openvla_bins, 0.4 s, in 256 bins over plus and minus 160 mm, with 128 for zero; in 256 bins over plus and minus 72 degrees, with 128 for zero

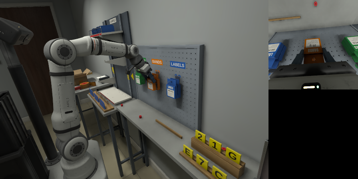R 102 -62 932, 53 67 52, -50 -25 83, 63. Base. Camera 543, -13 -93 -35

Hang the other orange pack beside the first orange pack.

136 128 133 128 128 127 141 128 128 128
